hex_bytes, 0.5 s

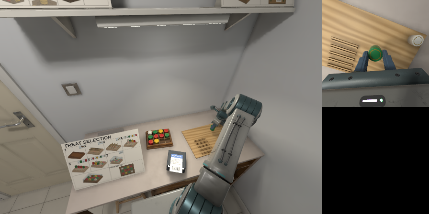R 417 746 649, -11 98 14, 75 -1 66, 34. Base. Head -14 40. Camera 856, 0 64 77, 100 0 0

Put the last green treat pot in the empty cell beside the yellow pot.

B022AF88882880B734FD1800800800800800
